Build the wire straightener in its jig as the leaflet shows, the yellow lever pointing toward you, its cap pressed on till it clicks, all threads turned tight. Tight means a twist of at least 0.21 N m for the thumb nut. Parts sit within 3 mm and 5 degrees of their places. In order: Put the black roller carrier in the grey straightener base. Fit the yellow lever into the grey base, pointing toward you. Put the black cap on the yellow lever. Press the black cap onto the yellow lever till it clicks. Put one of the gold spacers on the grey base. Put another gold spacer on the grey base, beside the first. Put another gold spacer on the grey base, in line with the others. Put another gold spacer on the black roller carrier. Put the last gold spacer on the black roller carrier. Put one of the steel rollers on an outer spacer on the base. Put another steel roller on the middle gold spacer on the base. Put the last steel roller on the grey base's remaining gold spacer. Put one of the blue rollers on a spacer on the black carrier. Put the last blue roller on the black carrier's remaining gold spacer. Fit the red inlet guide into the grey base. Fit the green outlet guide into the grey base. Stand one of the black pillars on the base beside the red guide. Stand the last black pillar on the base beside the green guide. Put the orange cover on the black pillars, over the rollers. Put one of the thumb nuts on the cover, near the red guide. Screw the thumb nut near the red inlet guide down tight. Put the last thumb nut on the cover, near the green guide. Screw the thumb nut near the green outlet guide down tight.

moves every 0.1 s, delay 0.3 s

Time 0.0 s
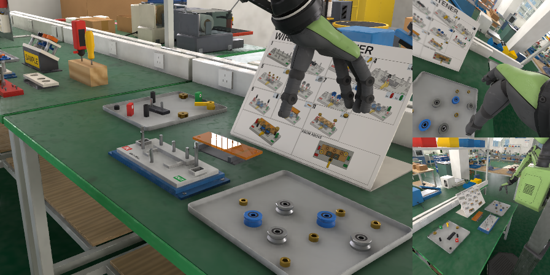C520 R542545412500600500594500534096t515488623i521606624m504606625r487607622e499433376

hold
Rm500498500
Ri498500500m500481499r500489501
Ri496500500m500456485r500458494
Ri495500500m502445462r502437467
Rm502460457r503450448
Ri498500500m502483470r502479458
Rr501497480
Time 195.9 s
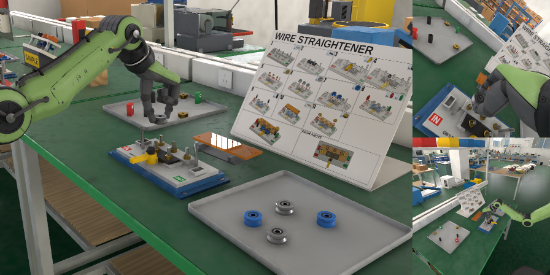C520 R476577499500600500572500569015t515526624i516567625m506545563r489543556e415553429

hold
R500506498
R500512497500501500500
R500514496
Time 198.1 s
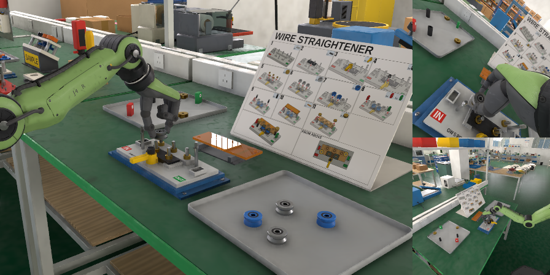C520 R476586498500600501573499568015t515526624i515567625m506545563r489543556e413555426

hold
hold
hold
Rt501508498i501491498
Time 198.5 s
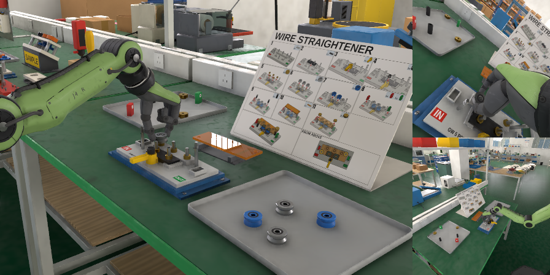C520 R476588498500600501573499568015t516526624i515567625m506545563r489543556e413556426

R499498500t500499500i500499500
Rt500498500i500501500
Rt500497500i500502500
Rt500496500i500503500
Rt500497500
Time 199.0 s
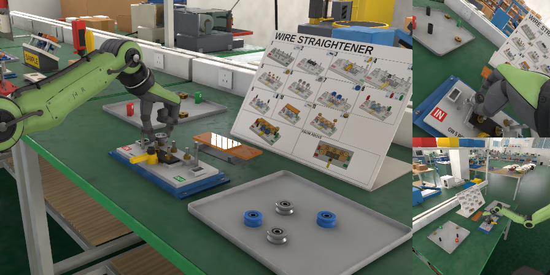C520 R475588498500600501573500568016t516525624i515569626m506545563r489543556e413556426

Rt500501500i500500499m500500501
R500491500t500496500i500504499m500499505r500498505
R500478500500501501500i500505500m500498507r500499505
R506468493500505501500m500499507r501499505
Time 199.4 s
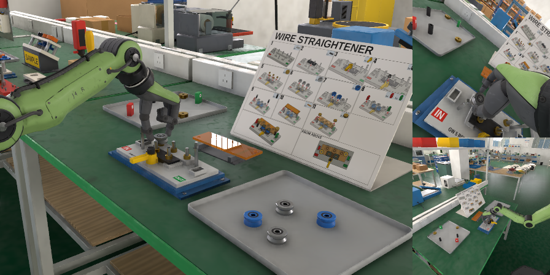C520 R475587498500600501573500568021t516522624i515572626m506545563r489543556e413556426

R514465481501511501500t500498500m500500506r501499505
R521473468500515501500r500499505
R524486460499517501500
R525497456499517500500
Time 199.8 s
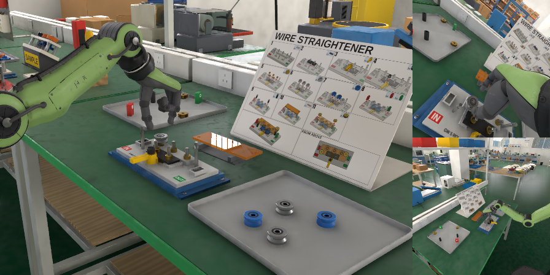C520 R476580498499600501575500566026t515519624i515576625m506543570r490541561e415554426

R526500456499517500500m500500501
R526500457499517499500
R526500458499518499500
R525500458499518499500
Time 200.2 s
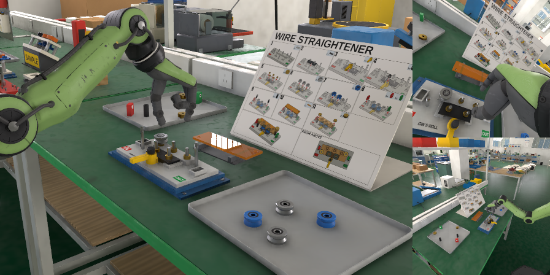C520 R486573480499600501590500544027t515518624i515576626m506543574r490540566e422554417

R526500458498518499500
R526500459498517499500
R526500459498517499500
R526500459499517499500
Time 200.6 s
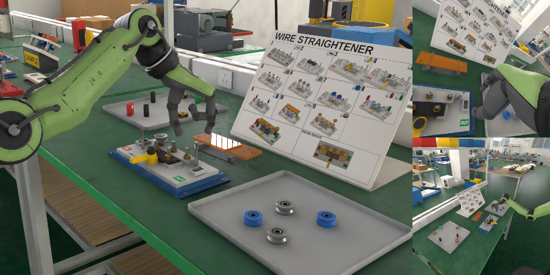C520 R496573462500600501598500520027t515518624i515576626m506543574r490540566e428553406

R527500459499518499500
R528499460499517499500
R529499460498517499500
R529500458498517499500
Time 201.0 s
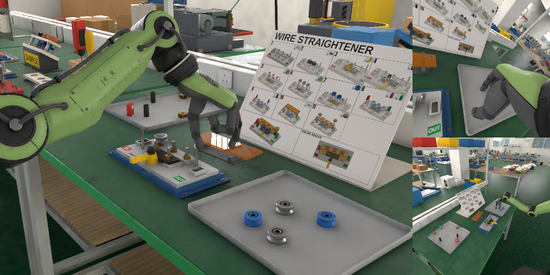C520 R507573445501600498600499495027t515518624i515576626m506543574r490540566e434549396

R529500457499518499500
R527505456499517498500
R523514456499517499500
R515525463501515500500
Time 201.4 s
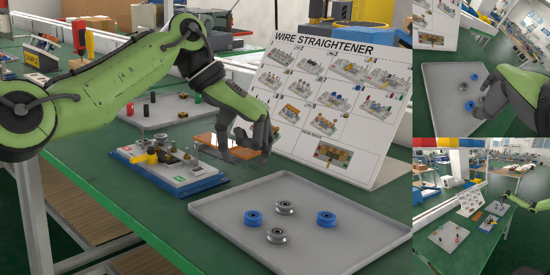C520 R517573430501600496596498473027t515518624i515576626m506543574r490540566e439544390

R507533475502512500500
R500533486503508501500
R498526494503506501500
R499515498502503500500
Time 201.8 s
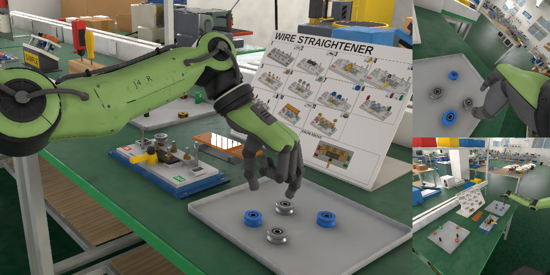C520 R527581412501600496586497449027t515518624i515577626m506543574r490540566e443540385

R499506499
hold
hold
hold
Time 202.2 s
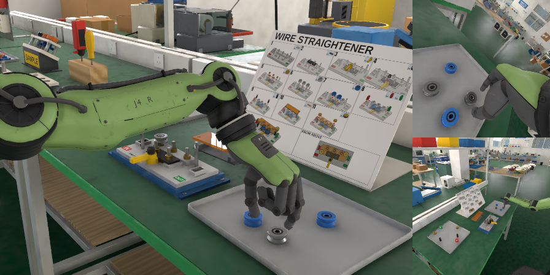C520 R527590410500600500582500443027t515518624i515576626m506543574r490540566e442541386

hold
R503503502500497500500
R506506504500495500500
R507510505500493500500
R507512505500493500500
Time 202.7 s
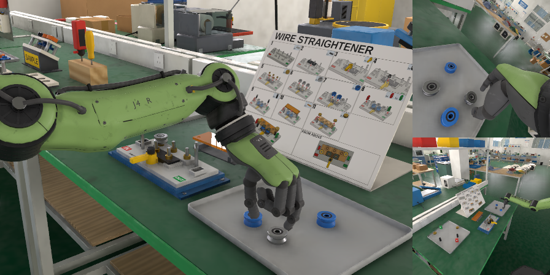C520 R526590410500600500582500443027t515518624i515577626m506543574r490540566e441541385

R504513503500495500500
R501511501500497500500
R500507500
R500503500
